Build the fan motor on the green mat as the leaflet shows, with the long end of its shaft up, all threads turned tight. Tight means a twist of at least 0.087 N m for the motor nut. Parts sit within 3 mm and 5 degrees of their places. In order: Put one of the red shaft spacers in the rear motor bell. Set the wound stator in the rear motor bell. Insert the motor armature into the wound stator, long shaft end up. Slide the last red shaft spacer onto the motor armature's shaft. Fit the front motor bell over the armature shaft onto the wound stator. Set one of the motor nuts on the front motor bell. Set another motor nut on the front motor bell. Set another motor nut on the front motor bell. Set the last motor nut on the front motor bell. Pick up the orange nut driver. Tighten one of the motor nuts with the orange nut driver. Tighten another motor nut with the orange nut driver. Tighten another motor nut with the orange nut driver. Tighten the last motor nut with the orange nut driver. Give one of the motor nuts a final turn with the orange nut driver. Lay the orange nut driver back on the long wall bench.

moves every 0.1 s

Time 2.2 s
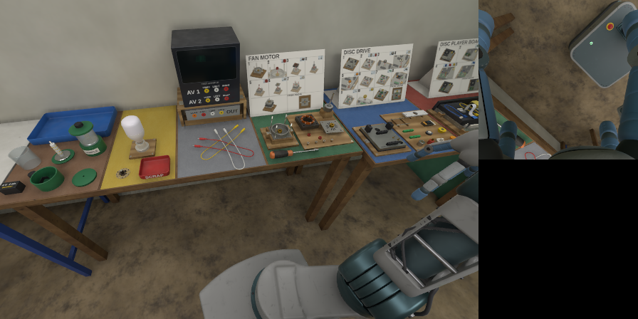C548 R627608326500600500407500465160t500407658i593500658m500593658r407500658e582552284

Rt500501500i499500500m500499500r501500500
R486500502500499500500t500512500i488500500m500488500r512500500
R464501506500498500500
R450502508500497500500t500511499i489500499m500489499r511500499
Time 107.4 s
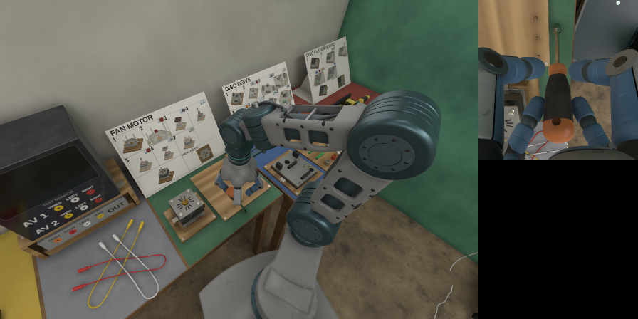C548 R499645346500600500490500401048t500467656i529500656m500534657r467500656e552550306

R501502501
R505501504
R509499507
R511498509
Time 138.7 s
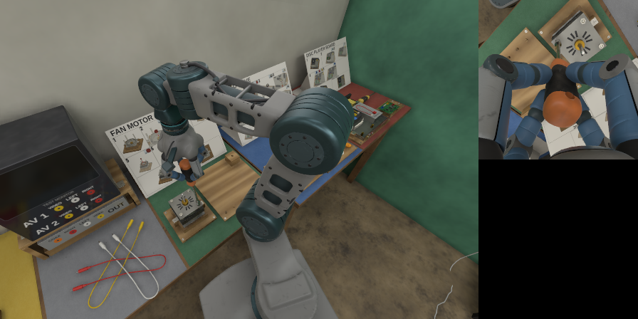C548 R463620347500600500441500581028t500477657i525500658m500524657r481500657e525551309

R500500500500556500500
R500499500500556500500
R501500500500556500500
R501500500500556500500e496501492
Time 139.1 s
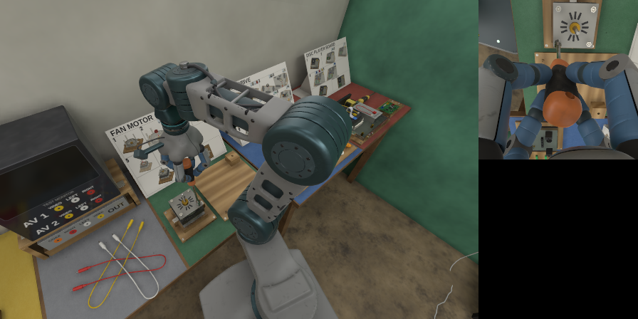C548 R464620347500600500520500598028t500477657i525500658m500524657r481500657e522551305

R500499500501557500500
R500499500500557500500
R500499499500556500500r513500494
R500499500500556500500
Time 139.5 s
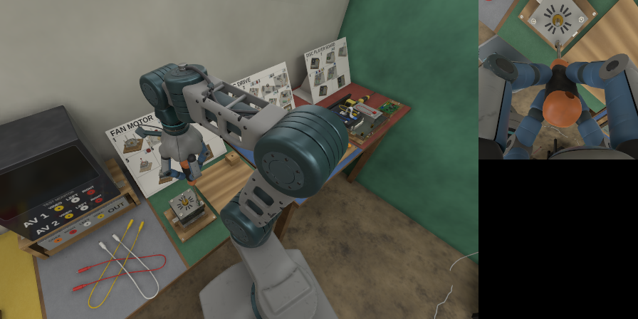C548 R464620347500600500586500551028t500477657i525500658m500524657r481500657e519552301

R500500500500556500500
R500500500500556499500
R500499499500557499500e490501490
R500499500500557500500
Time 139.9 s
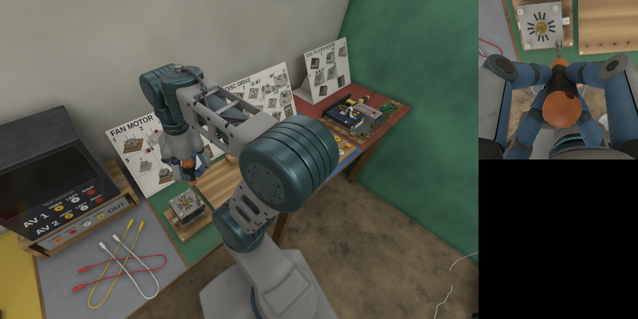C548 R464619347500600500595500470028t500477657i525500658m500524657r481500657e514552296

R500500500501544500500t500504498i491500496m500493497r507500497e488500487
R500500500501522500500t500501500i501500500m500499500r500500499
R499499499500506500500t500498500i502500500m500502500r498500500e494500495
Rt500496500i504500500m500504500r496500500
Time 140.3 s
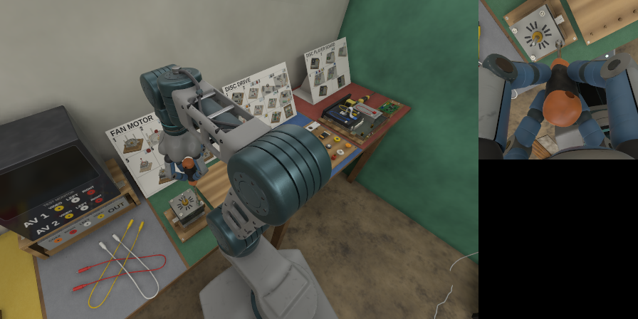C548 R463620347500600500582500443031t500476657i527500658m500526657r479500657e510553292

R500500500t500494500i505500500m500506500r490500500
Rt500494500i504500499m500506500
Ri502500499m500502500
hold
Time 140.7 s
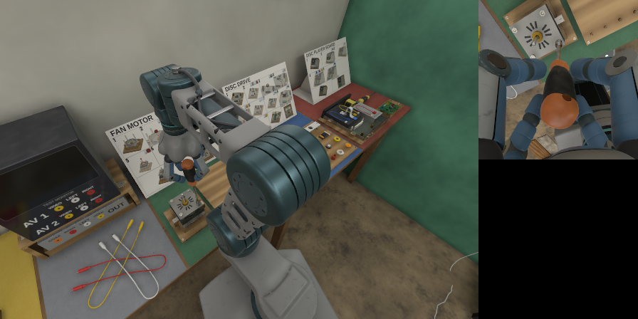C548 R463620347500600500582500443043t500469657i531500657m500531657r470500657e510553292

hold
hold
hold
hold
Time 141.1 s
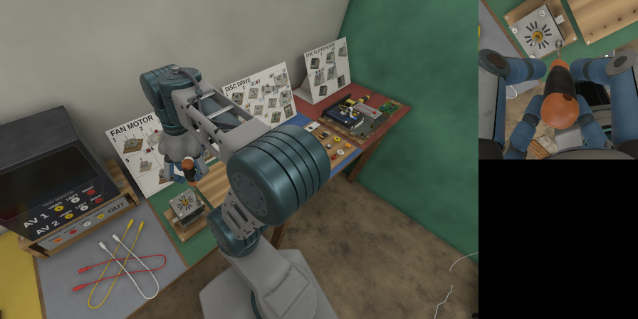C548 R463620347500600500582500443042t500469657i531500657m500530657r470500657e510553292

hold
hold
hold
hold
hold
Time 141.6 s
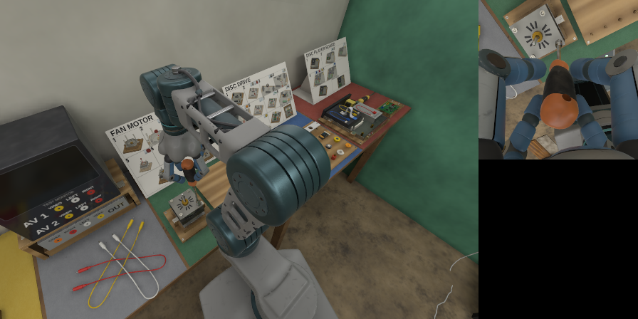C548 R463620347500600500582500443042t500469657i531500657m500530657r470500657e510553292

R500500500500477500500
R500500500500454500500
R501500501500444500500
R500500500500444500500
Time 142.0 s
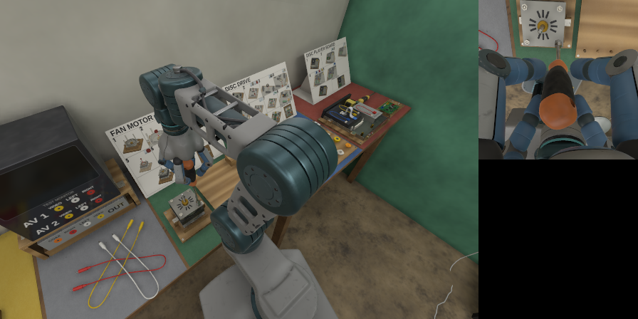C548 R464620347500600500600500504042t500469657i531500657m500530657r470500657e513552295

R500500500500444500500
R500500500500444500500
R500500500500444500500
R500499500500444500500
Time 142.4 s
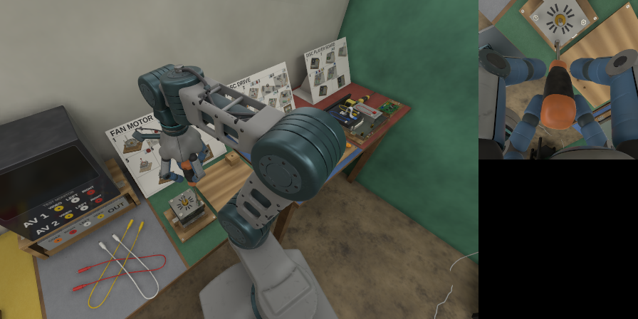C548 R463620347500600501565499576042t500469657i531500657m500530657r470500657e518552300

R500499500499444500500
R501500500499444500500
R501500501500444500500
R500500500500444500500
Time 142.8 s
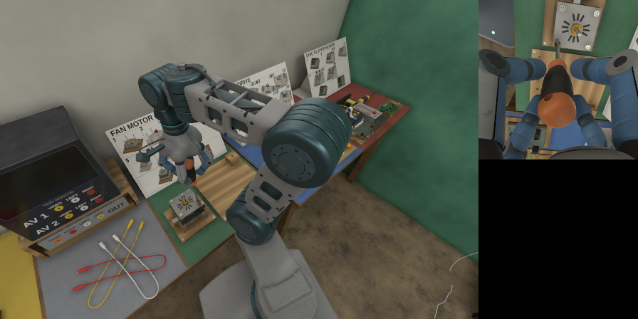C548 R464619347500600500487500599042t500469657i531500657m500530657r470500657e522552304

R500500500499444500500
R500500500499444500500
R500500500500444500500
R500500500500444500500
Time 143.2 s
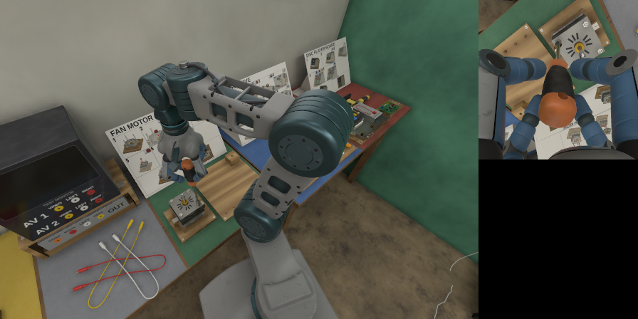C548 R463620347500600500418500557042t500469657i531500657m500530657r470500657e524551308

R500500500500444500500
R500500500500444500500
R500500500500444500500
R500500500500444500500
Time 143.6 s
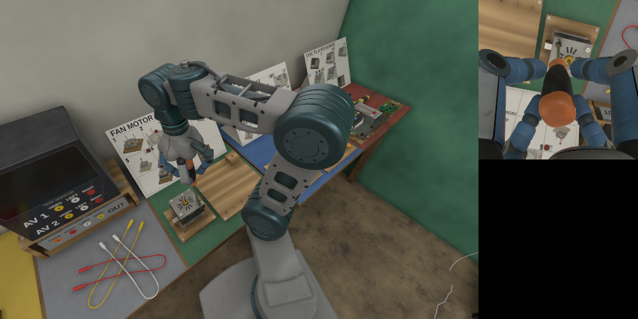C548 R463619347500600500403500478042t500469657i531500657m500530657r470500657e526550311

R500500500500444500500
R500500500500443500500
R500500500500443500500
R500500500500444500500t500504500i496500500m500497500r503500500
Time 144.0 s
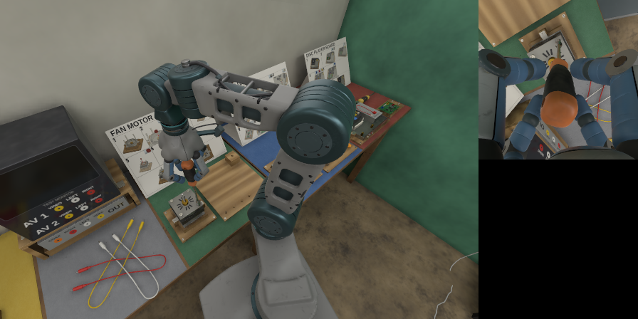C548 R463620347500600500451500413042t500469657i531500657m500530657r470500657e527550313

R500500500500444500500
R500500500500448500500m500496500r504500500
R500500500500467500500t500504500i496500500m500496500r504500500
R500500500500487500500i496500500m500496500r504500500
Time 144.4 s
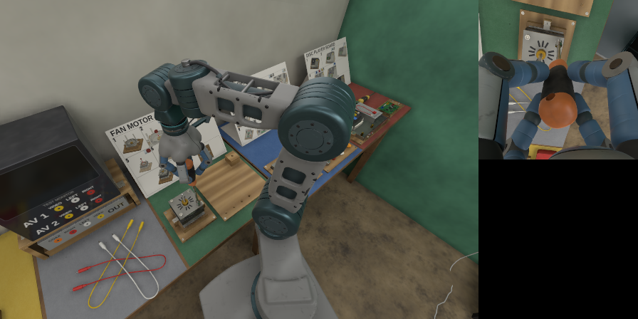C548 R463620347500600500510500401032t500474657i526500657m500526657r474500657e528550315

Rt500504500m500496500r504500500
Rt500504500i501500500m500496500r499500500
Rm500496500
Rt500501500i497500499m500499499r503500499
R500500500500504500500t500504498i491500497m500493497r510500497
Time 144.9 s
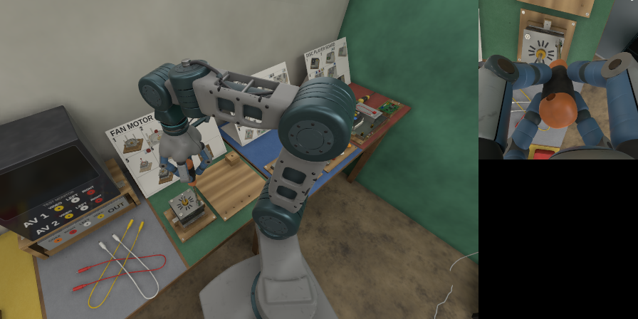C548 R463620347500600500510500400028t500477657i526500657m500524657r475500657e528550315

R500500500500525500500t500507496i485500494m500487493r515500494
R500499500500547500500t500509496i485500494m500485493r515500494
R500499500500558500500t500508496
R500499500500560500500
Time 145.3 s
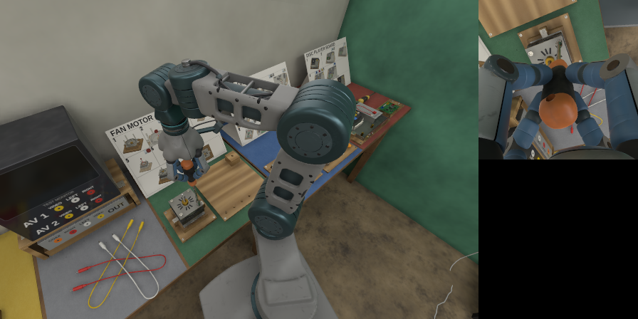C548 R464620347500600500445500416025t500478656i524500657m500522657r476500657e527550313

R500499500500560500500
R500499500500560500500e499500498
R500499500500560500500
R500499500500560500500
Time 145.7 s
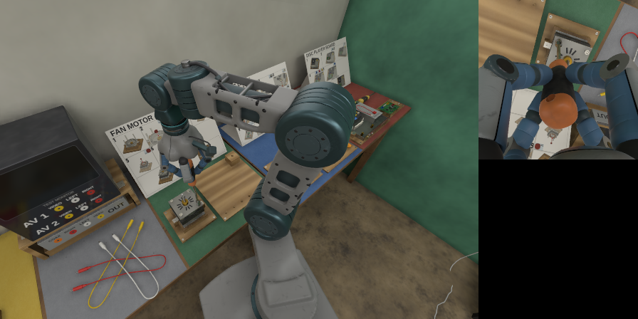C548 R463620347500600500401500490025t500478656i524500657m500522657r476500657e526550312

R500499500500560500500
R500499500500560500500
R500499500500561500500
R500500500500561500500
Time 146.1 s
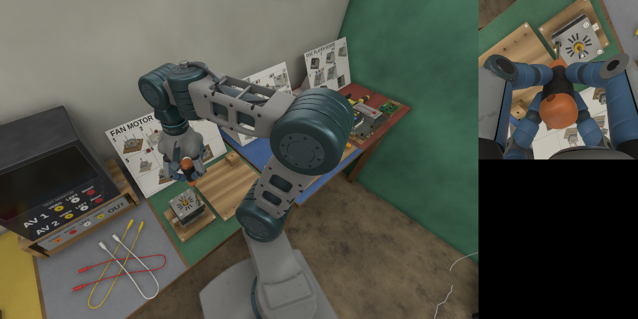C548 R463620347500600500430500571025t500478656i524500657m500522657r476500657e525551309

R500500500500560500500
R500499500500560500500
R500499500500560500500
R500499500500560500500
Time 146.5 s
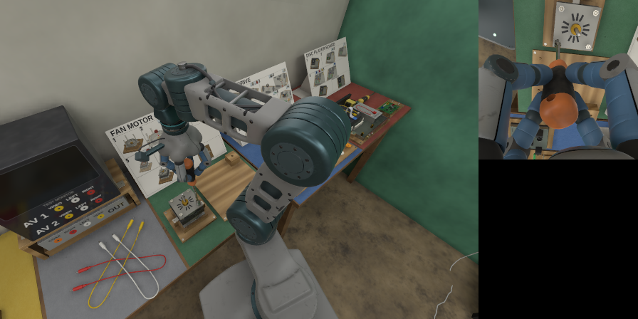C548 R463619347500600500511500599025t500478656i524500657m500522657r476500657e522551305

R501499500500560500500
R501500500500560500500e494502490
R500500499501560500500
R500499500501560500500
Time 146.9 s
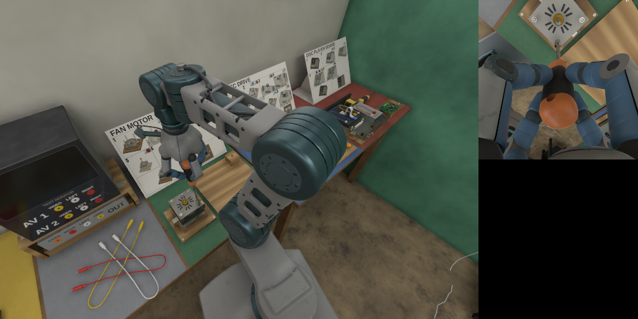C548 R463619347500600500584500554025t500478656i524500657m500522657r476500657e518552300

R499499500500560500500
R500500500500560500500
R500499500500560500500
R500499499500556500500t500507497r515500493
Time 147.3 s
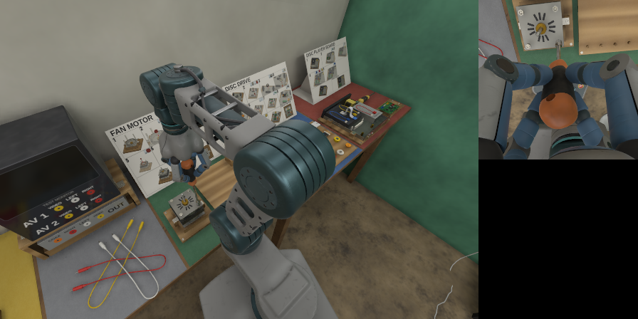C548 R463619347500600499595500469025t500478656i524500657m500522657r476500657e512552294

R500500500501536500500e495500494
hold
R501499500500502500500
hold
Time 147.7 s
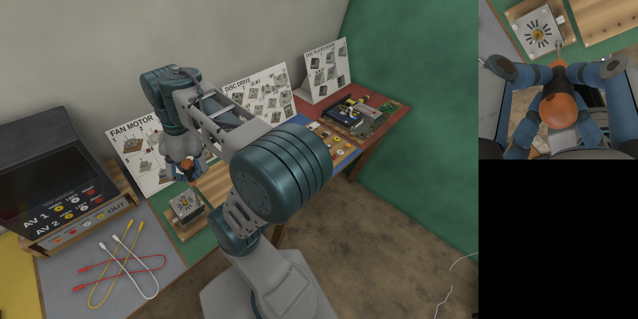C548 R464619347500600500586500449025t500478656i524500657m500522657r476500657e511553292

hold
R500499500500494500500
R500499500500490500500
R500500500500492500500
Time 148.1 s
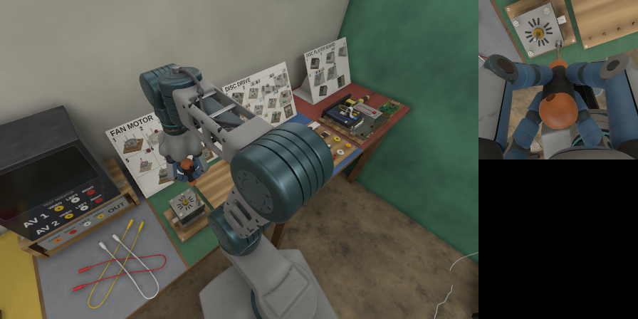C548 R464619347500600500590500457025t500478656i524500657m500522657r476500657e511553293

R500500500
hold
Ri485501493r515501493
hold
hold
hold
R500499500
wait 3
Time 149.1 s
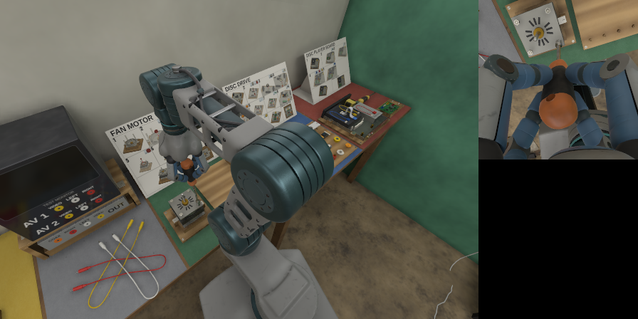C548 R463619347500600500591500458025t500478656i524500657m500522657r476500657e512553293

R500495500t500513494i477501488m500478488r523501488
R500491500t500519490i467501480m500468481r533501480
R500492500t500520489i467501479m500468480r533501479
R500495501500496500500r533501479
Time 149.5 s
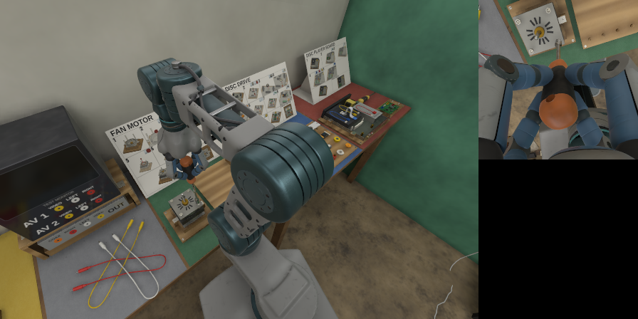C548 R463617347500600500591500459023t500479656i523500656m500521656r477500657e511553293

R497498504500478500500i467501480r533501479
R494499506500458500500i467501480r533501479
R492499508500448500500t500519490i467501480r533501479
R491500508500446500500
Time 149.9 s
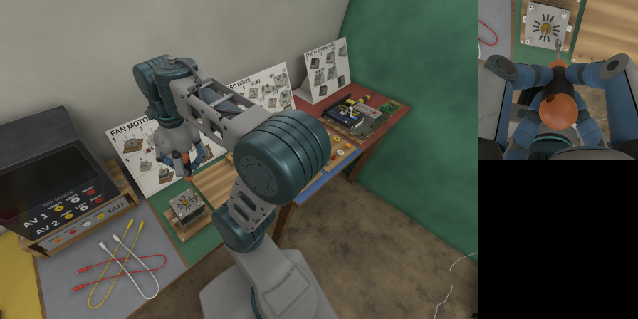C548 R461616349500600500598500518023t500479656i523500656m500521656r477500657e512552298

R491500508500445500500
R492499508500445500500
R492499508500446501500
R492499508500446501500
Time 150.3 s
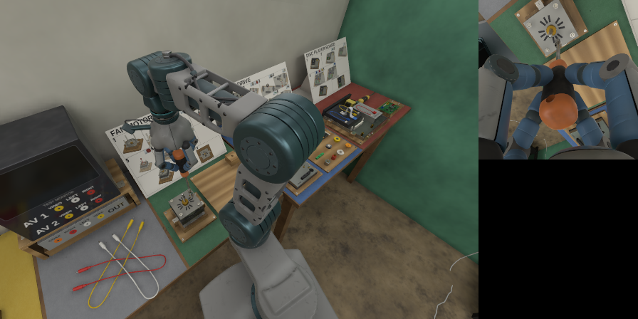C548 R457616353500600500555500584023t500479656i523500656m500521656r477500657e512550305

R492499507500445500500
R491499507500446500500
R491500505500446500500
R491500503500446500500
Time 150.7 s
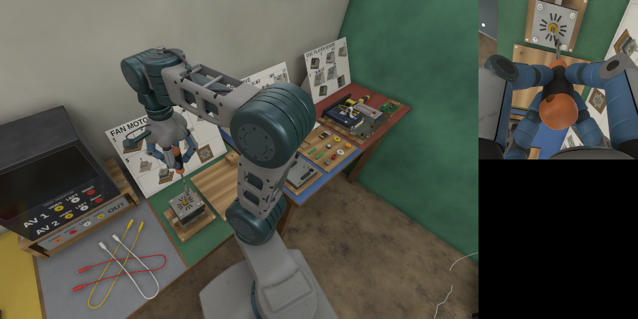C548 R453616355500600500477500597023t500479656i523500656m500521656r477500657e511550311

R491500501500446500500
R491499500500446501500
R491499498500446500500
R490499496500446500500
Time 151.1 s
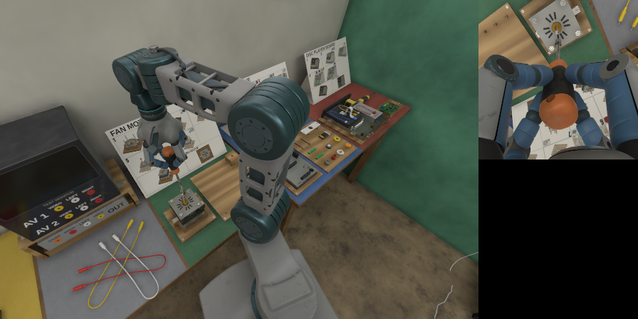C548 R449616355500600500414500551023t500479656i523500656m500521656r477500657e510550315

R490500494500446500500
R490500494500446500500
R490500494500446500500
R490500494500445500500
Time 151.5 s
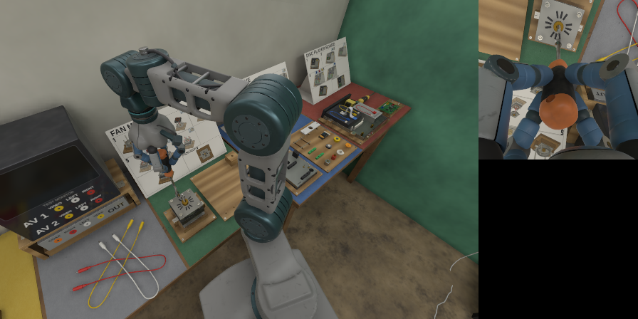C548 R445616353500600500404500474023t500479656i523500656m500521656r477500657e508550318

R490500494500445500500
R491499494500446500500
R490499494500446500500
R491500494500450500500
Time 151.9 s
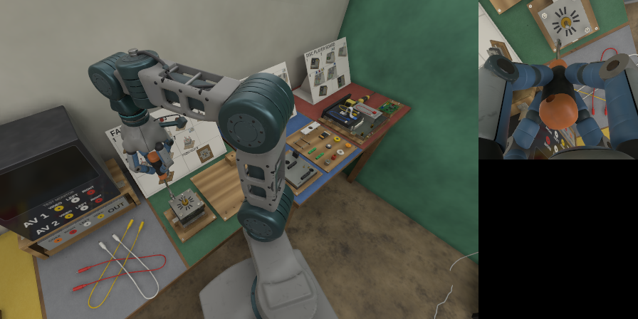C548 R441616350500600500452500412023t500479656i523500656m500521656r477500657e506551320

R494501497500468501500
R498502499500488501500
hold
Ri467501480m501468480r533501479
Ri467501480m501468480r533501479
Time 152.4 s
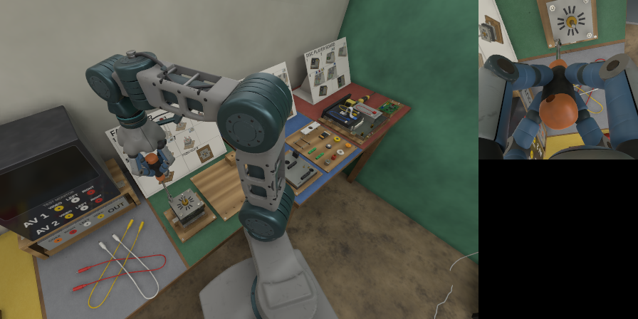C548 R440617350500600500469500405023t500479656i523500656m500521656r477500657e506551320

Ri467501480m501468480r533501479
Ri467501480m501468480r533501479
R501501499i467501480m501468480r533501479
R501502498i467501480m501468480r533501479
Ri467501480m501468480r533501479
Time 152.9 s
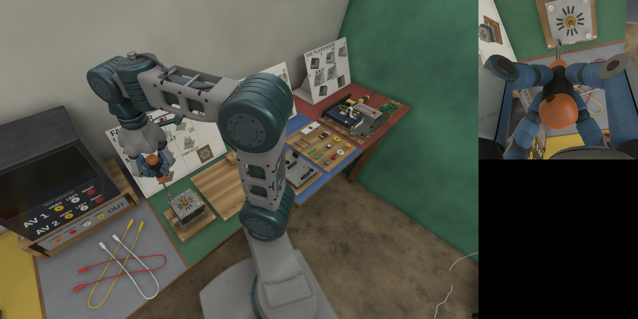C548 R440617349500600500469500405023t500479656i523500656m500521656r477500657e506551320

R500501499t500518491i467501480m501468480r533501479
R500502500i467501480m501468480r533501479
R500503500i467501480m501468480r533501479
Ri467501480m501468480r533501479
Ri467501480m501468480r533501479
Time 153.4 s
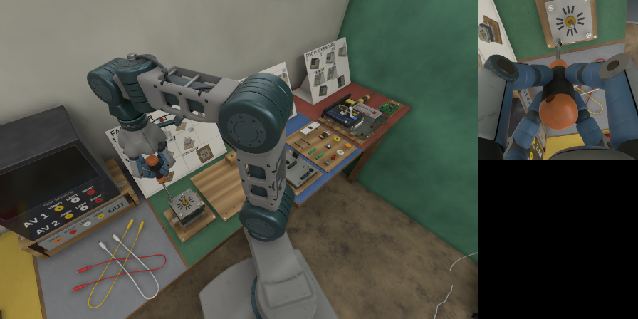C548 R440618349499600500469500405023t500479656i523500656m500521656r477500657e506551320

Ri467501480m501468480r533501479
Ri467501480m501468480r533501479
Ri467501480m501468480r533501479
R500499501i467501480m501468480r533501479
R500497501i467501480m501468480r533501479
R500497500i467501480m501468480r533501479
R500498499500499500500i467501480m501468480r534501479
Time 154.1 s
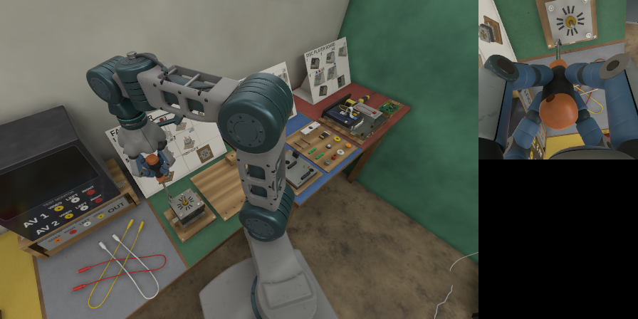C548 R440617349500600500469500405023t500479656i523500656m500521656r477500657e506551320

Ri467501480m501468480r534501479
R500499500i467501480m501468480r534501479
Ri467502480m501468480r534501479
R501500501i467502480m501468480r534502479
R500501501i467502480m501468480r534502479
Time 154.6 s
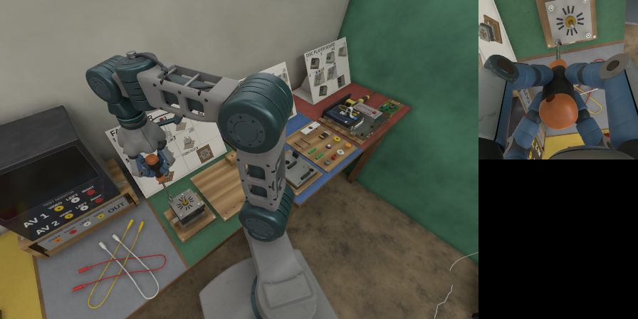C548 R440617349500600500470500405023t500479656i523500656m500521656r477500657e506551320

Ri467502480m501468480r534502479
R500500500i467502480m501468480r534502479
R500502500i467502480m501468480r534502479
R500503500i467502480m501468480r534502479
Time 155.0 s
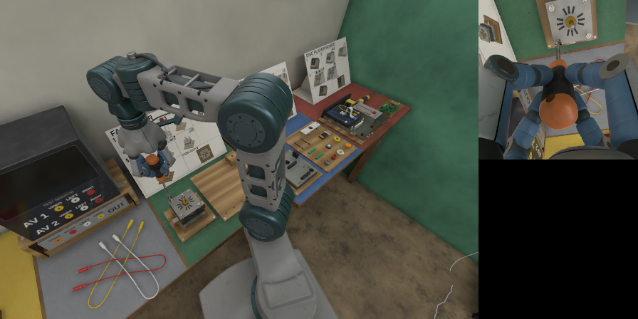C548 R440618349500600500470500405023t500479656i523500656m500521656r477500657e506551320

R500502500i467502480m501468480r534502479
Ri467502480m501468480r534502479
R501500500i467502479m501468479r534502478
Ri467502479m501468479r534502478
R500500500500504500500t500516492i469502482m501471482r531502481
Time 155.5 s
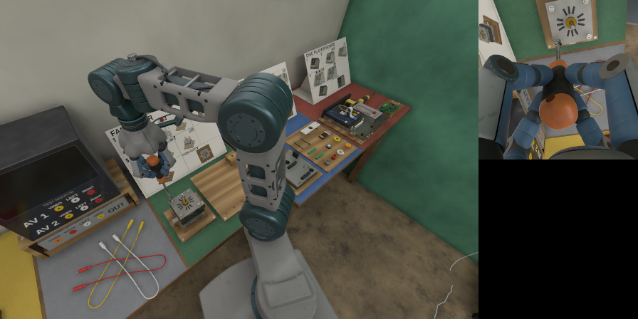C548 R440618349500600500469500405023t500479656i523500656m500521656r477500657e506551320

R500501500500524500500t500513494i473502485m501475486r527502485
R500502500500544500500t500510495i477502487m501478488r524502487
R500503500500554500500t500509496i479502489m501481490r521502489e499500500
R500503500500557500500t500508497i481502491m501482491r520502490
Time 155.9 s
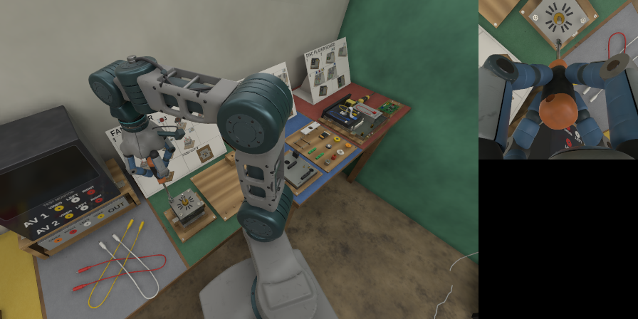C548 R440619349500600500419500442024t500478656i524500657m500522656r477500657e506551319

R501502501500557500500t500507497i482502491m501484492r519502491
R500501500500557500500i483502492m501485492r518502491
R500500500500557500500i483502493m501485493r517502492
R500500500500557500500t500506498i484502493m501486493r517502492
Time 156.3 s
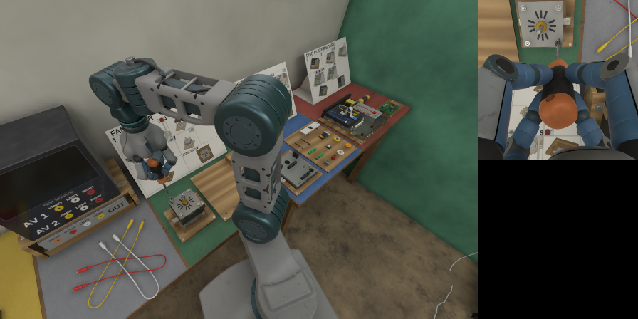C548 R440620349500600500403500522025t500478656i524500657m500522656r477500657e505550318

R500500500499557500500i484502493m501486493r516502492
R500500500500556500500i484502492m501486493r516502492
R500500500500556500500i484502493m501486494r516502493
R500500500500557500500i484502493m501486494r516502493
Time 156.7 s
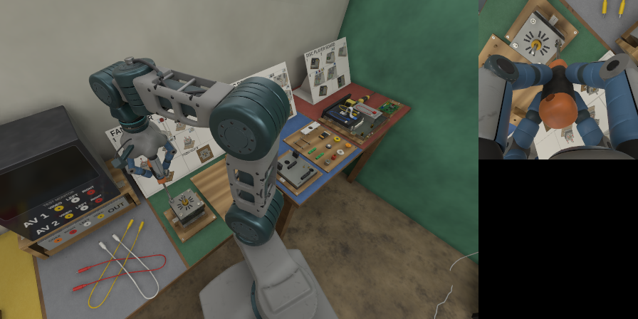C548 R440620349500600500451500587025t500478657i524500657m500522657r476500657e503550316

R500500500500557500500i485502493m501487494r516502493
R500500500500557500500i485502493m501486494r516502493
R500500500500557500500i485502493m501486494r516502493
R500500500500557500500i485502493m501486494r516502493
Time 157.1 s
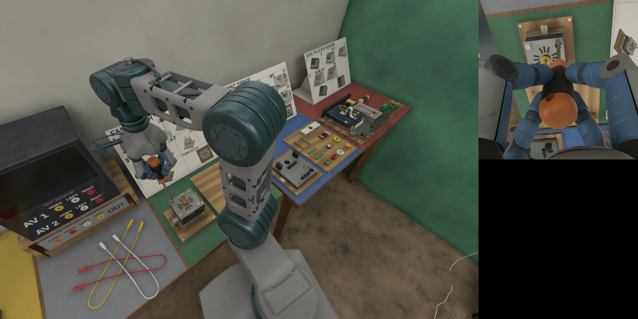C548 R440620349500600499533500594025t500478657i524500657m500522657r476500657e501550312

R500500500501556500500i485502493m501487494r516502493e497500494
R500500500501556500500i485502493m501487494r516502493
R500500500500557500500i485502493m501487494r516502493
R500500500500557500500i485502493m501487494r516502493
